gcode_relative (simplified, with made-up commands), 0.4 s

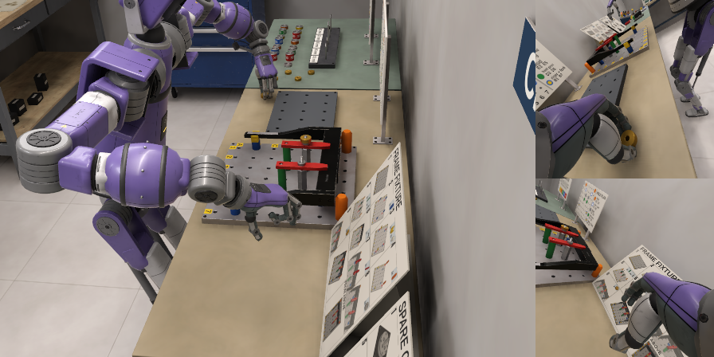R 392 -381 164, 14 10 -98, 80 57 17, 62, tips 15 8 124, 23 85 125, 6 85 126, -10 41 66. L 220 596 -3, 0 1 -100, -48 88 1, 26, tips 16 -24 125, 24 -65 125, 6 -64 126, -10 -40 66. Base. Camera 557 -1336 924, -15 82 -55, 99 14 -6

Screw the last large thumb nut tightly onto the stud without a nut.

T1 G91 G1 X0.0 Y0.0 Z0.0 A0.0 B0.0 C0.0 S61.5
T2 G91 G1 X0.3 Y-0.6 Z5.4 A0.0 B0.0 C0.0 S8.3
T2 M100 (thumb) 1.9 -12.5 -3.6
T2 M100 (index) -1.0 4.4 -1.5
T2 M100 (middle) 0.0 6.2 -2.7
T2 M100 (ring) 0.0 -0.1 -2.5
